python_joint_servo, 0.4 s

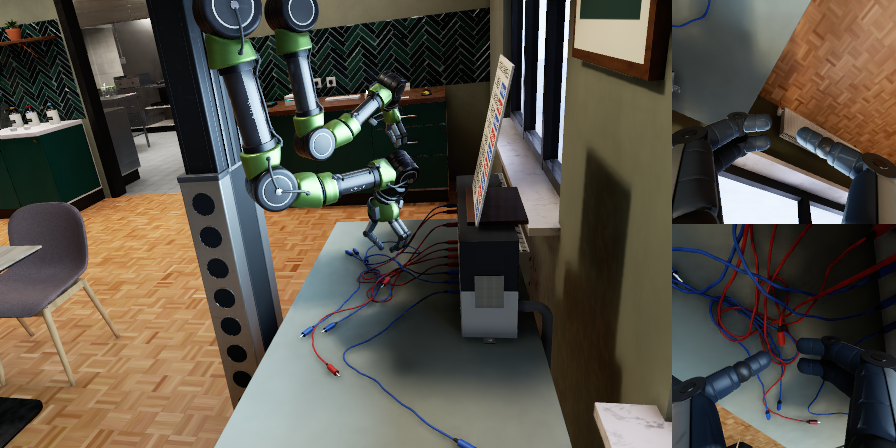R joints -37 -1 92 29 -110 68, 330 5 107, 6 -11 -99, 91 -40 10, 25, tips 0 -22 130, 12 20 131, -12 20 131. L joints 46 -3 121 -34 -95 -115, 317 541 272, 15 5 -99, -46 89 -2, 24, tips 0 21 130, 12 -20 130, -12 -20 130. Torso joints 784. Base. Camera 510 -1214 679, -24 90 -36, 97 21 -11
right.servo_j([-0.637, -0.023, 1.607, 0.508, -1.918, 1.178])
right.gripper.move(0.025)
right.move_thumb(0.000, -0.022, 0.130)
right.move_index(0.012, 0.020, 0.131)
right.move_middle(-0.012, 0.020, 0.131)
left.servo_j([0.803, -0.053, 2.109, -0.594, -1.654, -2.008])
left.gripper.move(0.024)
left.move_thumb(0.000, 0.021, 0.130)
left.move_index(0.012, -0.020, 0.130)
left.move_middle(-0.012, -0.020, 0.130)
torso.move(0.784)
base.move(0.000, 0.000, 0.000)

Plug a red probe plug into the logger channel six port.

right.servo_j([-0.630, 0.067, 1.322, 0.506, -1.781, 1.136])
right.move_thumb(0.000, -0.021, 0.130)
left.servo_j([0.805, -0.054, 2.110, -0.592, -1.653, -2.009])
left.move_index(0.012, -0.019, 0.130)
